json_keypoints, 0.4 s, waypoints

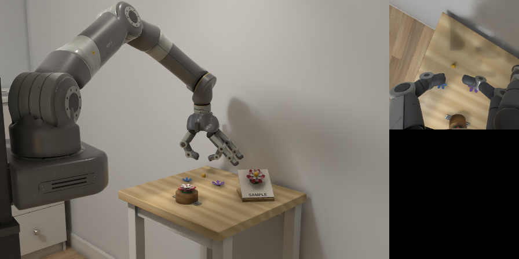R 706 308 70, 9 6 -99, 55 -83 0, 34, tips 0 -30 158, 30 125 157, 0 27 160, -30 124 157. Base. Camera -236 -923 500, 58 79 -20, 81 -59 0
{"arm": {"points": [695.6, 299.9, 189.8, 691.4, 330.1, 70.6, 721.2, 285.0, 70.4], "thumb": [0.0, -30.1, 157.9], "index": [30.3, 124.7, 156.8], "middle": [0.0, 27.2, 160.1], "ring": [-30.3, 124.4, 157.3]}, "base": [0.0, 0.0, 0.000]}

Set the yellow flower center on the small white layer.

{"arm": {"points": [711.9, 311.2, 156.5, 697.2, 334.2, 36.5, 727.0, 289.0, 36.4], "thumb": [0.0, -30.0, 158.0], "index": [30.3, 124.3, 157.2], "middle": [0.0, 27.7, 160.0], "ring": [-30.3, 124.7, 157.0]}, "base": [-0.2, 0.0, 0.000]}
